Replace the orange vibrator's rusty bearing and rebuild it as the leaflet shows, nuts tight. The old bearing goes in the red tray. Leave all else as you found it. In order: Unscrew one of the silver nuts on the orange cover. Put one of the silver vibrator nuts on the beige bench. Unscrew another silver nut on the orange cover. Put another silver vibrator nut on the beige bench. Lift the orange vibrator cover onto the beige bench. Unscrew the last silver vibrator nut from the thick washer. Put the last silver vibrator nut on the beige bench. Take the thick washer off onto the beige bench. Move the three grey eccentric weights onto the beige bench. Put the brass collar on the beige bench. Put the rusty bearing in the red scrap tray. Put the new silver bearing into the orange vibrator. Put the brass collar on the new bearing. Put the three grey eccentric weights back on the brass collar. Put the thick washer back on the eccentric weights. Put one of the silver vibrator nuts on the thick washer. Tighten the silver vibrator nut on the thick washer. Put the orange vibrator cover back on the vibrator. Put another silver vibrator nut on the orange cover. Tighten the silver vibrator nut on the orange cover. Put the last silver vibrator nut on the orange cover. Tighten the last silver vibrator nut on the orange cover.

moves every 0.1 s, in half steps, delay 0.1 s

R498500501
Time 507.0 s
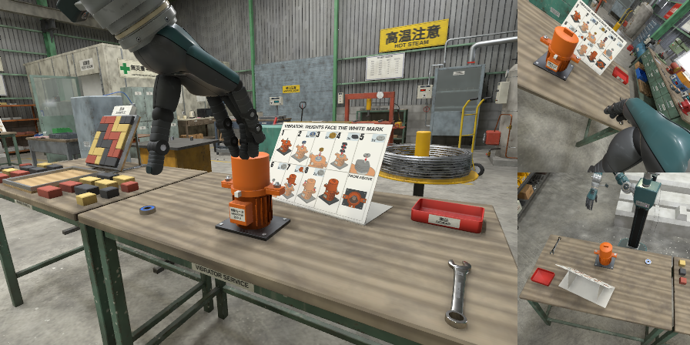C514 R478513332500600500570501571096t515488623i521606624m504606625r487607622l472604602e416458246

R498494501
R497480502e499484498
R497464502e499468498
R498452501e500460497
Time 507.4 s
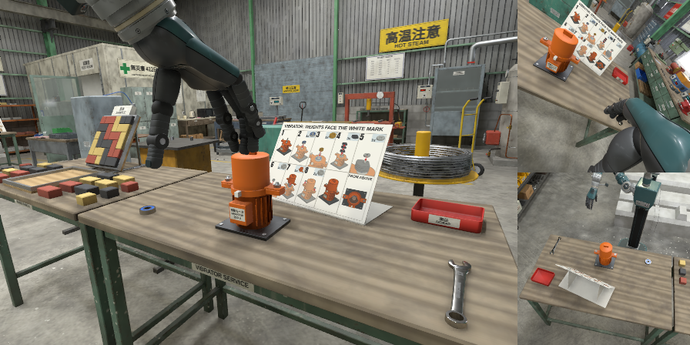C514 R478510332499600500570501571096t515488623i521606624m504606625r487607622l472604602e416457246

R498448501e500460497
R498452501e500460497
R497456500e499460498
R497460502e499460498
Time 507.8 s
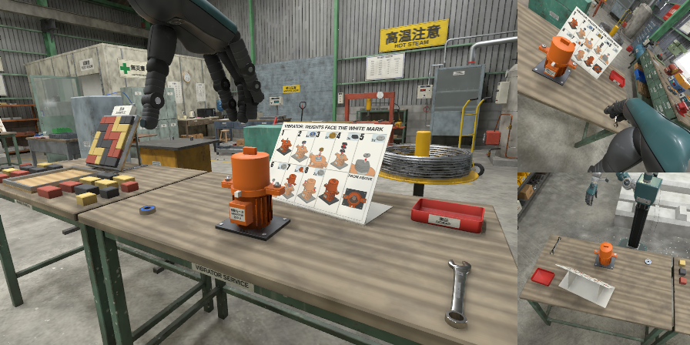C514 R478499332499600500570501571096t515488623i521606624m504606625r487607622l472604602e416448246

R497462502e502462499
R497474502e502464499
hold
hold
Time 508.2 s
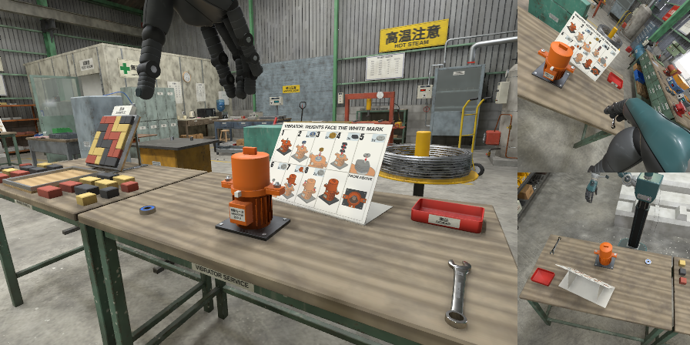C514 R478493332499600500570501571096t515488623i521606624m504606625r487607622l472604602e416439246

hold
R498496501
hold
hold
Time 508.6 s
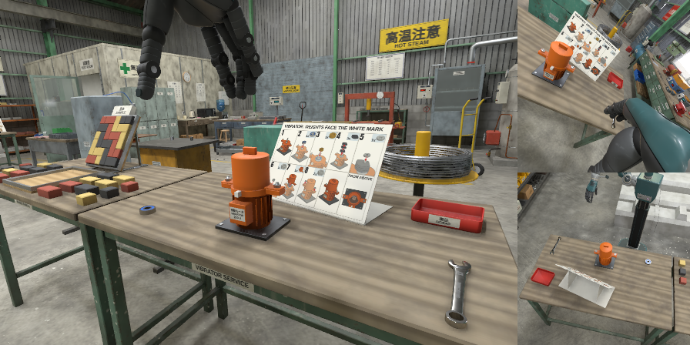C514 R478493332499600500570501571096t515488623i521606624m504606625r487607622l472604602e416438246

R500500503500498497500
R504502505501496494500
R507506509502494493500
R510510513501490489500e516522495
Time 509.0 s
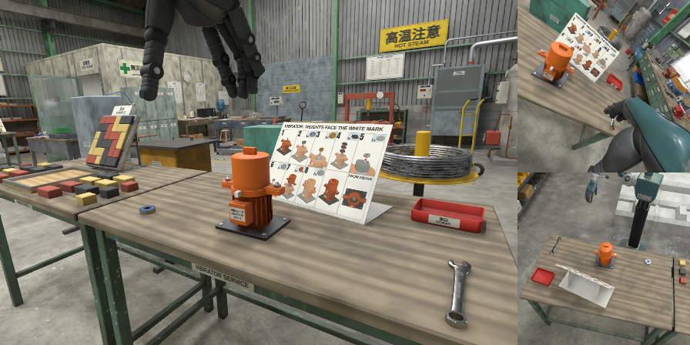C514 R479493333502600500569498572096t515488623i521606624m504606625r487607622l472604602e417439246

R515512516502486486500e521530491
R518514524504482482500e525534493
R519516531504478476500e526538495
R520516538505474471500e529544495
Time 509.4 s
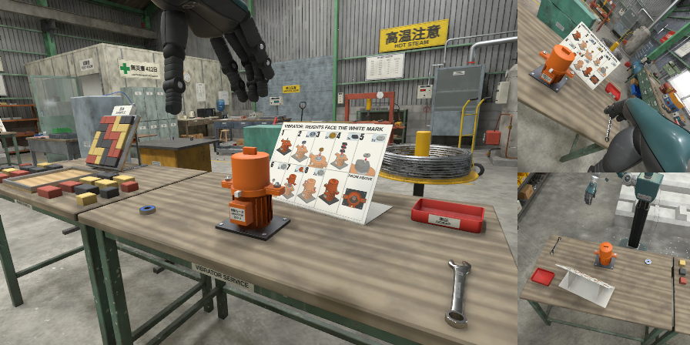C514 R484496337513599503560490580096t515488623i521606624m504606625r487607622l472604602e421444245

R518514546505472468500e534548499
R516512556507468464500e537550502
R512510564508462461500e539554505
R507504573507458454500e543556510
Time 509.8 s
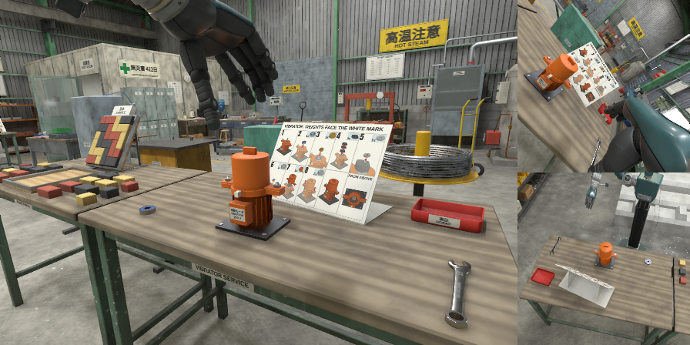C514 R489499348535593513536474590096t515488623i521606624m504606625r487607622l472604602e428454245

R501494580509458447500e543556512
R492484585509456440500e542552518
R484474586510452434500e540548522
R474466587509452427500e538544523
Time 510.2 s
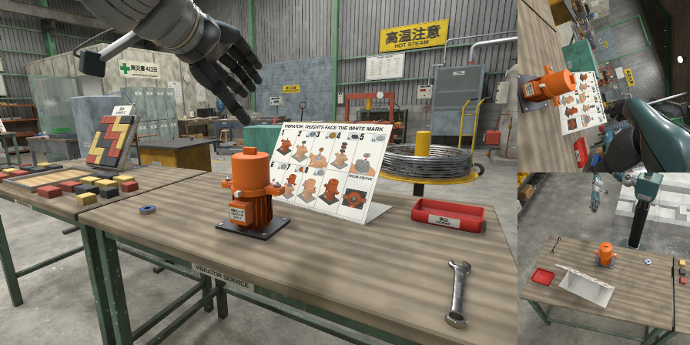C514 R490496365561572534492463593096t515488623i521606624m504606625r487607622l472604602e438466248

R465456585510452419500e539542528
R454448584510452411500
R446440577510454406500
R438436566510458399500
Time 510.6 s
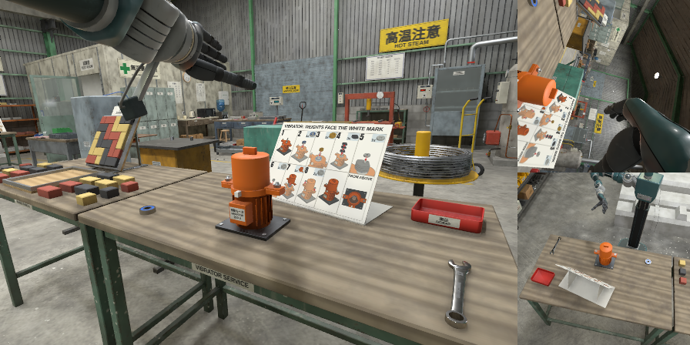C514 R483485385574525562442479579096t515488623i521606624m504606625r487607622l472604602e447475254

R432432556511460390500
R427434547513464383500
R422440540513466381500
R416452532512466379500
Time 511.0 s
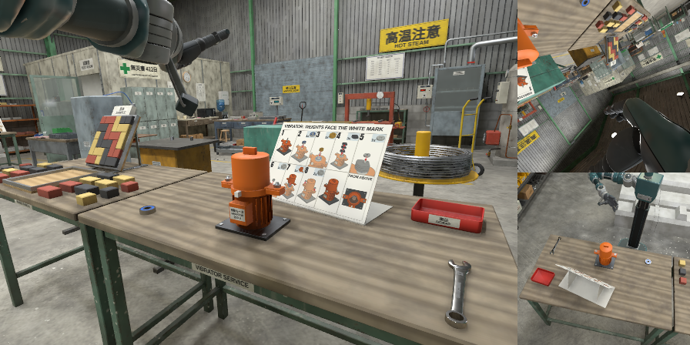C514 R468469397549465580426531559096t515488623i521606624m504606625r487607622l472604602e454480262

R410468527514466378500
R406488523514468378500
R410504517515468379500
R417520514513466381500
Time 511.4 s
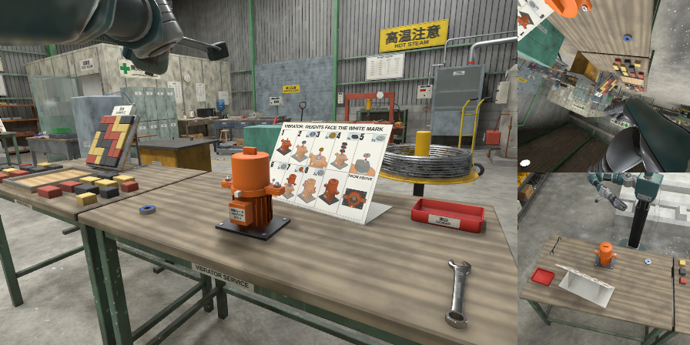C514 R447463402483442580465579550096t515488623i521606624m504606625r487607622l472604602e459481269

R431536508510464383500
R444548503508466387500
R462556499506466391500
R478558497503466394500
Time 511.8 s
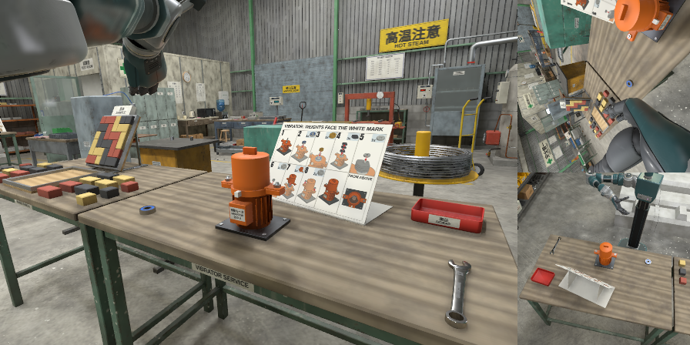C514 R432473403426477564523580555096t515488623i521606624m504606625r487607622l472604602e464482277

R495558496500468399500
R511556494498468403500
R524552492496470410500
R535544490493474417500
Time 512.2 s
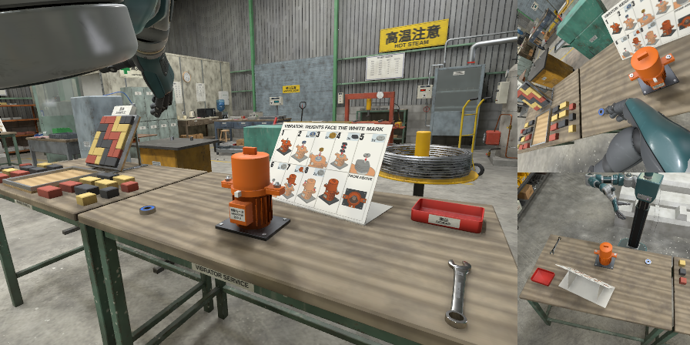C514 R433488401418538543557550565096t515488623i521606624m504606625r487607622l472604602e467481284

R543536490491476423500
R547526489490478429500
R550518489488482436500
R547510489489484443500
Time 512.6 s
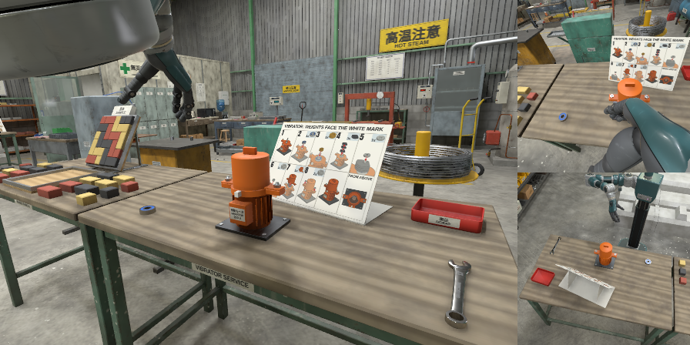C514 R444497398445579527565520574096t515488623i521606624m504606625r487607622l472604602e468479288

R543504490489486450500
R537500492491490459500e493442488
R532498493493492468500e462330464
R527494492495494474500e457340468
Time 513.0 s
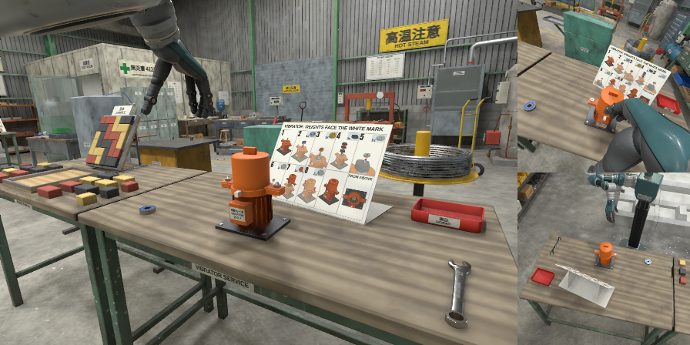C514 R454499396472595516562505579096t515488623i521606624m504606625r487607622l472604602e469474289

R527494489494498476500
R529494488495500481500
hold
hold
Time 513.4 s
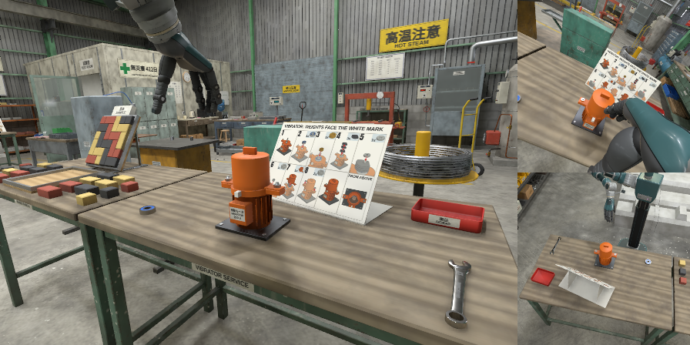C514 R458498394483598512560500580096t515488623i521606624m504606625r487607622l472604602e463453286

hold
hold
R494498499
hold
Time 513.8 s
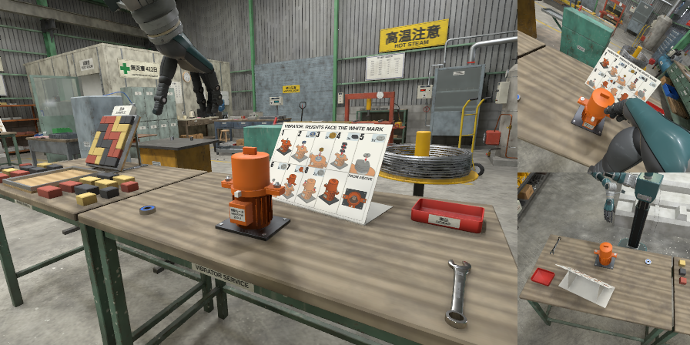C514 R459498394483598512560500580096t515488623i521606624m504606625r487607622l472604602e463453286

R494498499
R492496499
hold
hold
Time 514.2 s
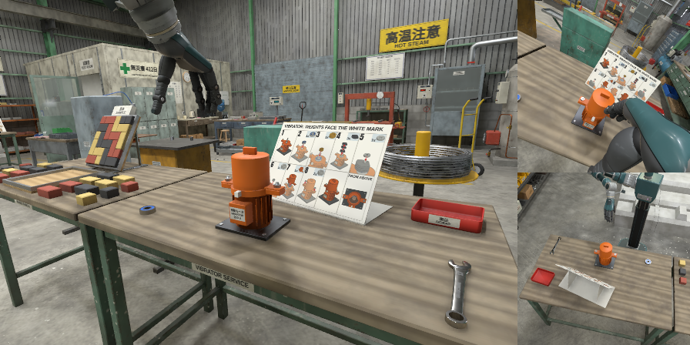C514 R458498394483598512560500580096t515488623i521606624m504606625r487607622l472604602e463453286

hold
Rm500499500
Ri498500500m500488501r500494501l500499501
Ri496500500m500457488r500467498l502482507
Ri495500500m501443464r502439474l505451500
Rm502458455r502446453l507438474
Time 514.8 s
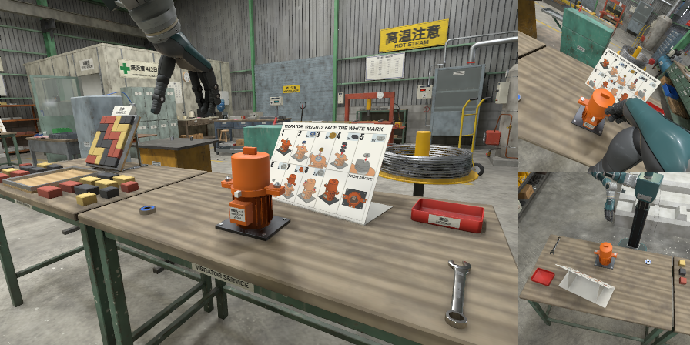C514 R458498394483598512560500580093t515488623i519606624m504587624r487594623l472599605e463453286

Ri498500500m502482467r504472453l505458452
Rr502494475l503486463
Rm500498493r500499492l500502483
Rr500500495l501501494
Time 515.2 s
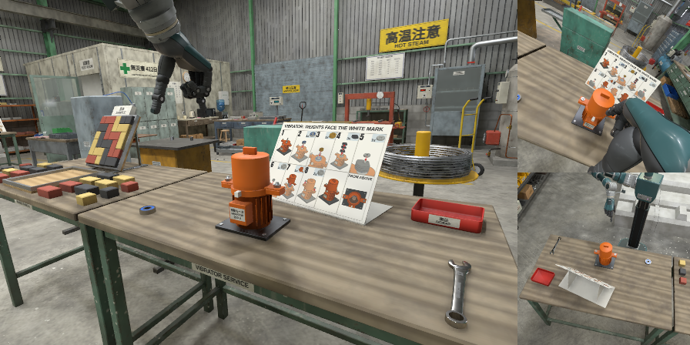C514 R458498394483598512560500580072t515488623i515605624m506544579r490540572l478538566e463453286

Rm500500497r500501495 B502498501
B508493505
Rr500500499 B518485510
B528476516
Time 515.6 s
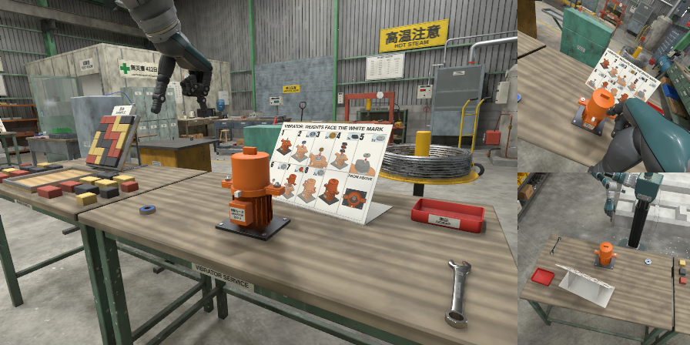C514 R459497395484598512559500581072t515488623i515606624m506543574r490540566l479539560e465453286

B537469521
B543464525
B548461527
B550459528
